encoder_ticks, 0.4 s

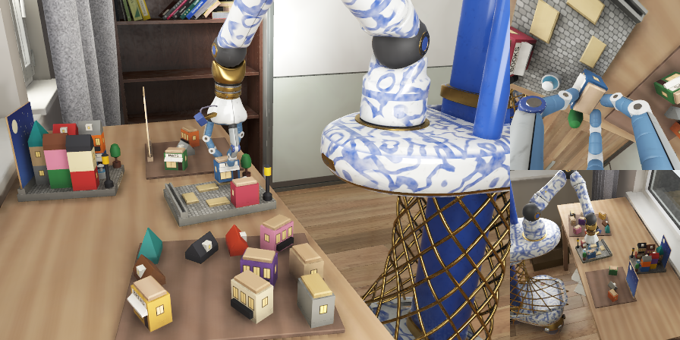R joints -32 54 -63 127 73 43 3, 405 -152 86, 4 -11 -99, 11 -99 12, 29, tips 0 -35 146, 14 9 146, -14 9 146. Torso joints 531. Base. Camera 617 835 447, -26 -89 -37, -96 28 -1
1688,2665,1327,3495,2873,2540,2077,29,0,-35,146,14,9,146,-14,9,146,531,0,0,2048

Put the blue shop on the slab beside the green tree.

1670,2667,1338,3515,2910,2493,2058,14,0,-22,143,12,1,144,-12,2,143,531,0,0,2048
